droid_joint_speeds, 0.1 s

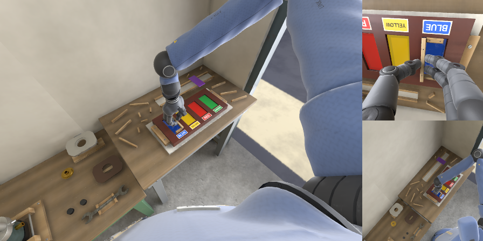R joints 105 24 -126 121 -62 -9 66, 630 -105 74, 11 -7 -99, -44 89 -11, 5, tips 0 -14 176, 15 13 178, -15 14 178. Torso joints 797. Base. Head -13 53. Camera 129 -22 744, 58 -13 -80, -23 -97 0

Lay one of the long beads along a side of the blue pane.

[-0.03, 0.00, -0.01, 0.01, 0.01, -0.03, 0.01, 1.00, 0.000, 0.000, 0.000, 0.000, 0.000, 0.000, 0.000, 0.000, 0.000, 0.000, 0.000, 0.000, 0.00, 0.00, 0.00]
